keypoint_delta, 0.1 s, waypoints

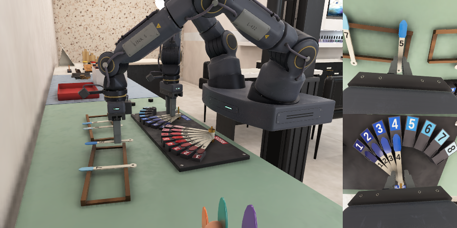R 0 286 1033, 0 100 0, -47 0 88, 24. L -160 291 749, 0 100 0, -23 0 97, 12. Base. Camera 330, 0 27 96, 100 -1 0

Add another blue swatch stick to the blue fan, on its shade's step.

R501500501498499498498499498 L510479499502499489496499512 B500501500
